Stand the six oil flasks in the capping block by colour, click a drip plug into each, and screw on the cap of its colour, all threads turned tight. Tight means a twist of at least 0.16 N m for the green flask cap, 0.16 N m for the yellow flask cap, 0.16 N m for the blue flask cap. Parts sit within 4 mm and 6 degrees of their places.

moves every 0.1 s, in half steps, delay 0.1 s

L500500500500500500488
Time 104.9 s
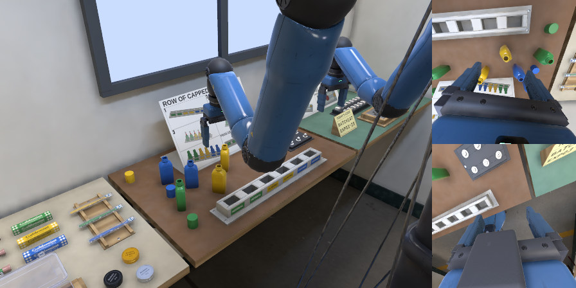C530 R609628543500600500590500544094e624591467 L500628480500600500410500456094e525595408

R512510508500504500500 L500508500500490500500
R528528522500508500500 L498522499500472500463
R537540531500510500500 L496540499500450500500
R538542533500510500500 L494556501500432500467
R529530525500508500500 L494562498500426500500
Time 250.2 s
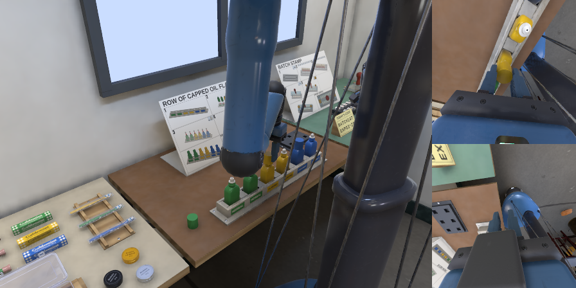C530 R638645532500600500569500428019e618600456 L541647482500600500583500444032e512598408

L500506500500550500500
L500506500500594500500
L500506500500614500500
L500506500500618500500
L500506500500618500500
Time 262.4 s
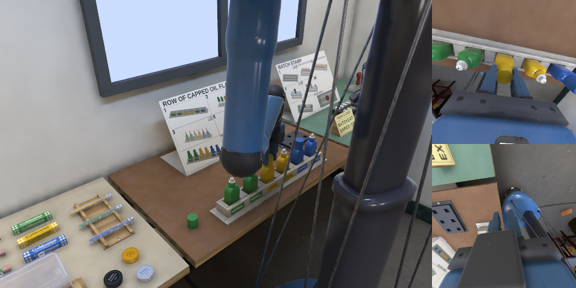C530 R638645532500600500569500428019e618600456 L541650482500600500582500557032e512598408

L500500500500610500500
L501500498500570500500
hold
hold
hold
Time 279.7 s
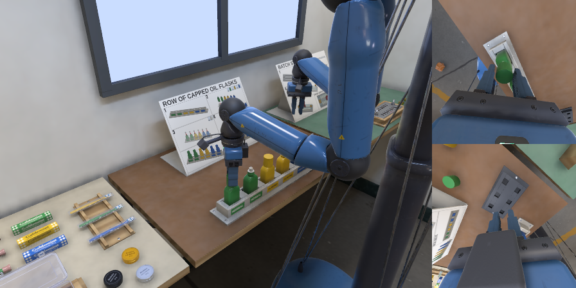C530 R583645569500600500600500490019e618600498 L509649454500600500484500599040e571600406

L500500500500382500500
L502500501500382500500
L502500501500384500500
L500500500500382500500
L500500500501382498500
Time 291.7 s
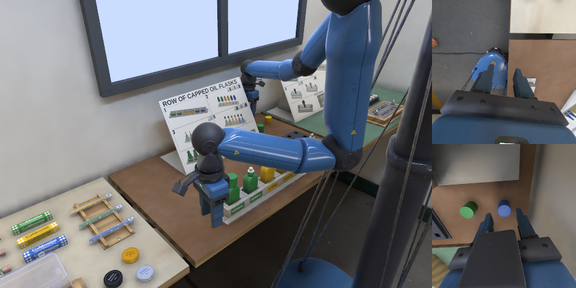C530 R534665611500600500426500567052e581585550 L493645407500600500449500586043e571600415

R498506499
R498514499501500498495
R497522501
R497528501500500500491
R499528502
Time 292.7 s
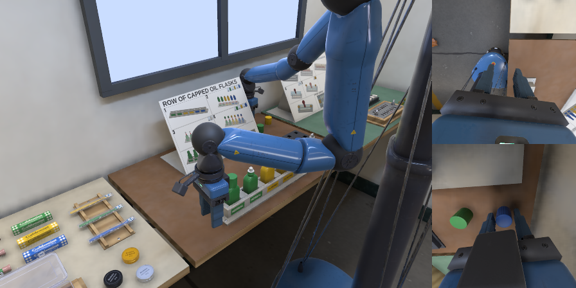C530 R534675611500600500426500567043e578581554 L493645407500600500449500586043e571600415

R500500500500500500480
hold
hold
hold
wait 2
R500484500
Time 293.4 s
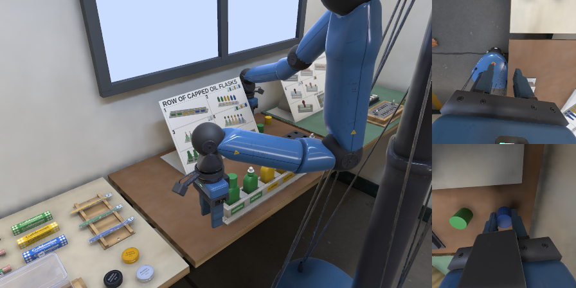C530 R534675611500600500426500567032e577580554 L493645407500600500449500586043e571600415

R504468498
R520456489497504505500
R536448479493506510500
R545444473491504513500
R555444455493494510500
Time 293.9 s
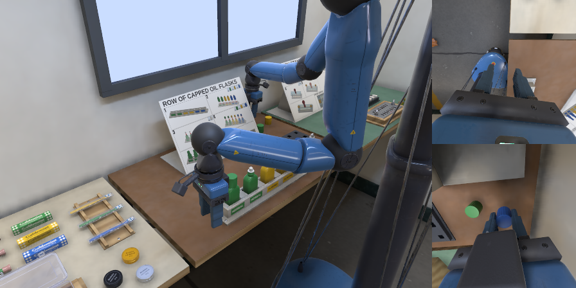C530 R539664608495600497428498569032e585588547 L493645407500600500449500586043e571600415

R565446433497480508500
R567452413501466503500
R565458399504454498500
R559464393505446496500
R556468391506442495500
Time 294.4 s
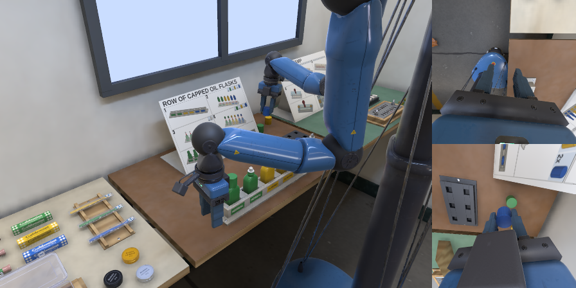C530 R556650587492600496411495546032e602599525 L493645407500600500449500586043e571600415

R555472389506440492500
R553474388506438492500
R552474385503436492500
R552476385503434492500
R556480388502434494500
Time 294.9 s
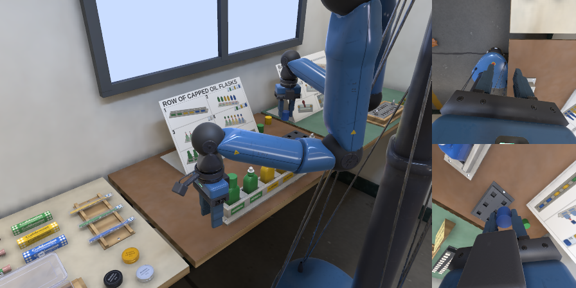C530 R570642556500600500401500489032e620600500 L493645407500600500449500586043e571600415

R558484387499436497500
R558490394498440499500
R558496406497444501500
R544500429496456502500
R529502454498472503500
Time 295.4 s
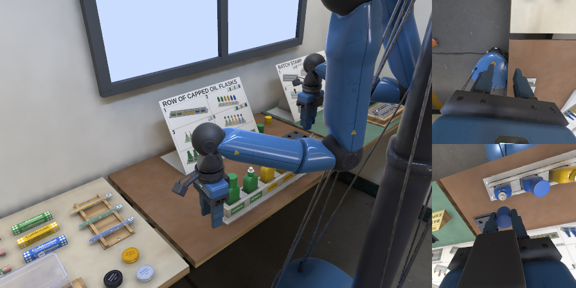C530 R587639527501600501424501435032e652588482 L494645407500600500449500586043e571600415

R513502477499486502500
R503502492
hold
hold
hold
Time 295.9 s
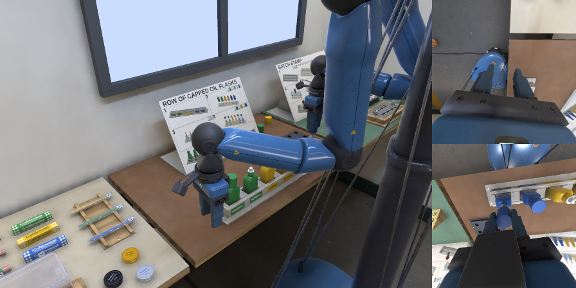C530 R588639524500600500428500431032e656585482 L493645407500600500449500586043e571600415

hold
hold
hold
R502508501
R503518499
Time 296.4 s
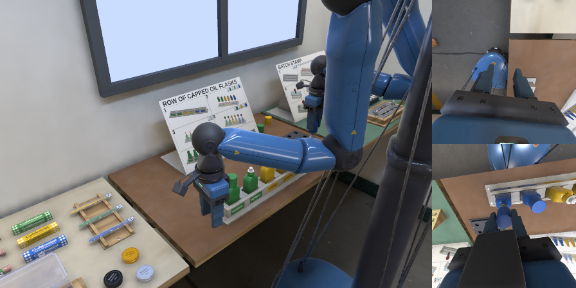C530 R588640524500600500428500431032e656585482 L494645407500600500449500586043e571600415

R503526499
R503528499500498500500
R500528500
R500524500500500500500
R500516500
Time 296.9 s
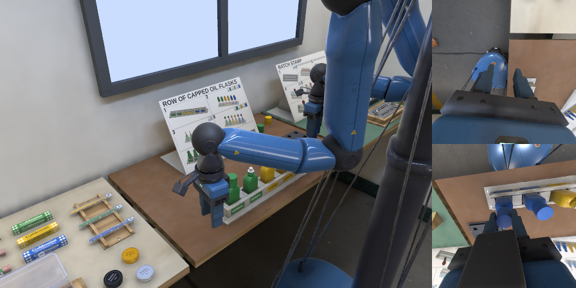C530 R589648524500600500428500430032e656585481 L494645407500600500449500586043e571600415

R500510500500508500500
R500506500500550500500
R500506500500594500500
R500506500500614500500
R500506500500618500500
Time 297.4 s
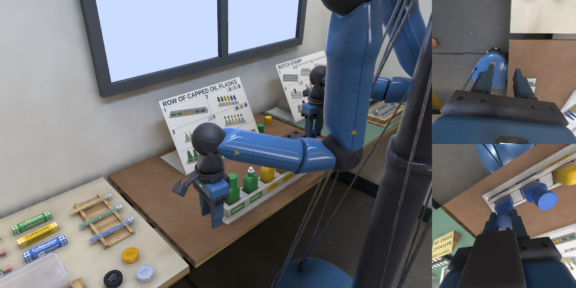C530 R589648524500600500404500471032e656585481 L494645407500600500449500586043e571600415

R500506500500620500500
R502506501501618498500
R502506501501618498500
R502506501501618498500
R502506501501618498500
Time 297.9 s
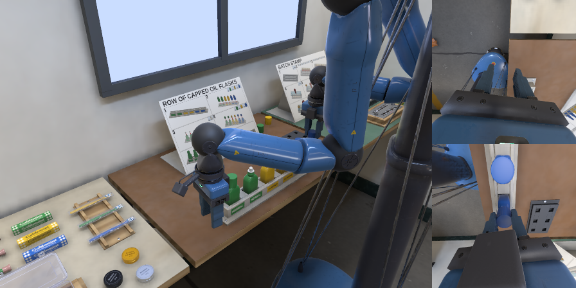C530 R589648524500600500432500573032e656585481 L493645407500600500449500586043e571600415

R502506501501620498500
R503506499501620498500
R503506499500618500500
R503506499500618500500
R500506500499620497500
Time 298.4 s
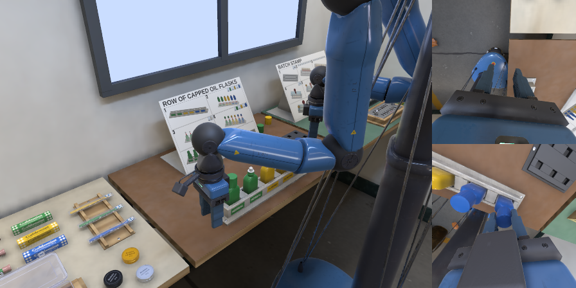C530 R589649524499600500536500593032e656585480 L493645407500600500449500586043e571600415

R500506500499620497500
R503506499500618500500
R503506499500618500500
R501506498499620497500
R501506498499618497500
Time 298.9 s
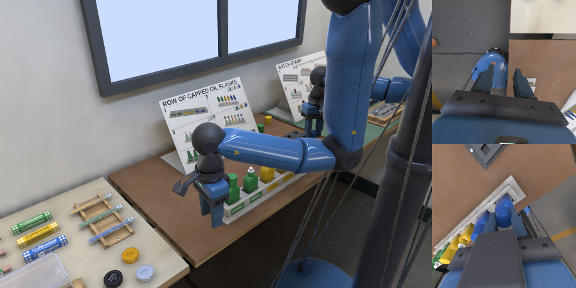C530 R589649524500600500600500507032e656585480 L494645407500600500449500586043e571600415

R503506499500618500500
R503506499500620500500
R501506498498620499500
R501506498498618499500
R501506498500618500500
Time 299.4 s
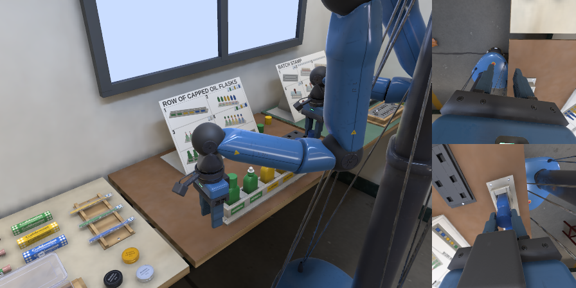C530 R589649524500600500550500413032e656585481 L494645407500600500449500586043e571600415

R501506498500618500500
R500506500498610499500
R500506500498568499500
R501506498500526500500
hold
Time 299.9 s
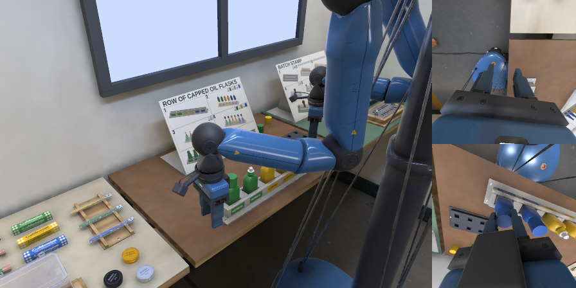C530 R589649524500600500467500406032e656585481 L494645407500600500449500586043e571600415

hold
R500506500498500499510
R500506500498500499508
hold
hold
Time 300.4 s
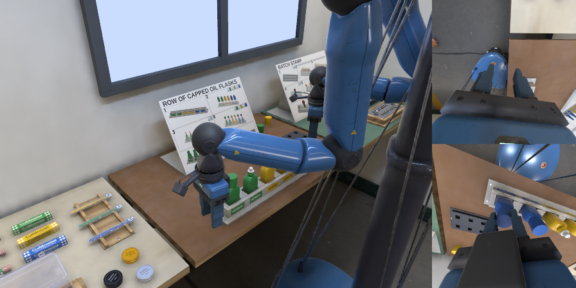C530 R589649524500600500466500406039e656585481 L494645407500600500449500586043e571600415

R500500500500492500500
R500496500500450500500
R501494498500406500500
R501496498500388500500
R500498500499384502500
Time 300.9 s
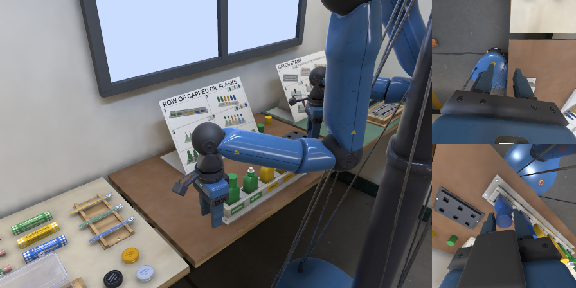C530 R589649524501600500514500401040e656585481 L493645407500600500449500586043e571600415

R499498502499382502500
R500500500500382500500
R500500500500382500500
R500500500498384499500
R500500500500384500500
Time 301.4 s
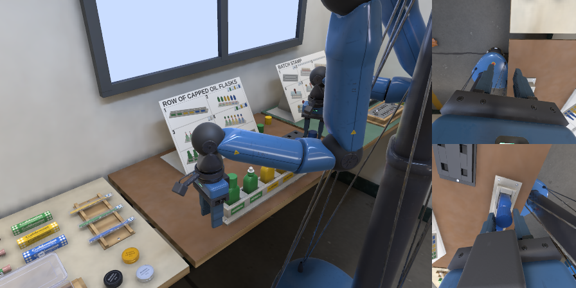C530 R589649524500600500595500470040e656585481 L493645407500600500449500586043e571600415

R500500500500382500500
R502500501500382500500
R500500500500384500500
R500500500498384499500
R500500500498382499500
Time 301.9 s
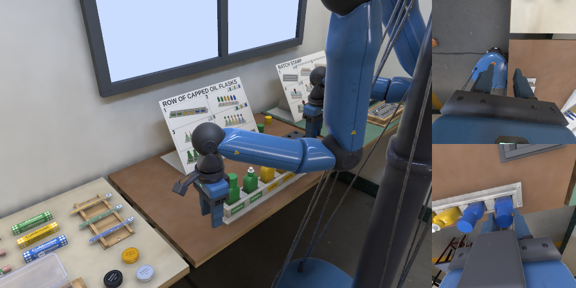C530 R589649524501600500560500580040e656585481 L493645407500600500449500586043e571600415

R500500500499382502500
R500500500499382502500
R500498500500384500500
R500498500500384500500
R500500500500382500500
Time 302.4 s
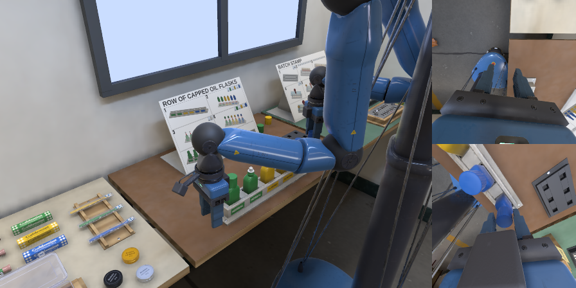C530 R589649524500600500455500589040e656585481 L493645407500600500449500586043e571600415

R500500500500382500500
R500500500500384500500
R500500500500384500500
R500500500499382502500
R502500501499382502500
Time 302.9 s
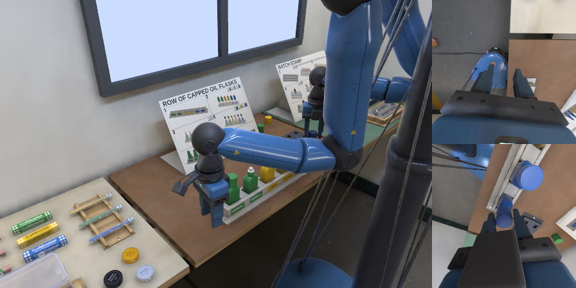C530 R589649524501600500400501509040e656585481 L493645407500600500449500586043e571600415

R502500501500384500500
R500500500500392500483
R500500500500432500500
R500498500500476500500
hold
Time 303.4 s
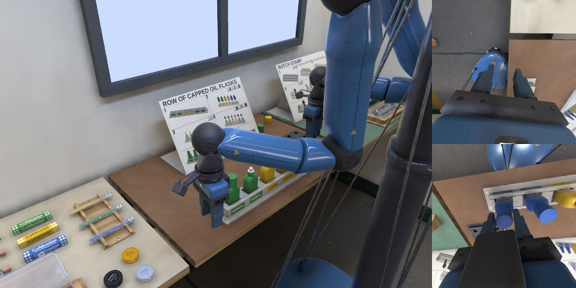C530 R589649524500600500429500430033e656585481 L493645407500600500449500586043e571600415

R500500500
hold
R500500500500508500500
R500500500500550500500
R500500500500594500500
R500500500500614500500
